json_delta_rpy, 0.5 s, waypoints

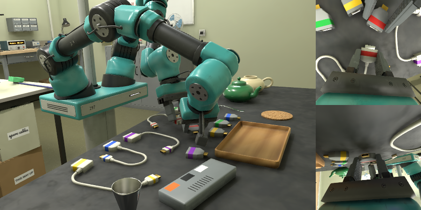R 716 -268 38, -46 45 -77, -71 -71 0, 39. L 635 -219 38, 37 -18 -91, -44 -90 0, 39. Camera 1084 -925 307, -58 77 -27, 81 59 -4

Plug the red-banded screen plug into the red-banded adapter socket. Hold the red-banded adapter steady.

{"right": {"position": {"x": -2.7, "y": 3.1, "z": -13.1}, "rotation": {"roll": 0.0, "pitch": 0.0, "yaw": 5.5}, "grip": 0.31}, "left": {"position": {"x": 17.1, "y": -4.5, "z": -11.9}, "rotation": {"roll": -0.2, "pitch": -0.4, "yaw": -12.9}, "grip": 0.00}}
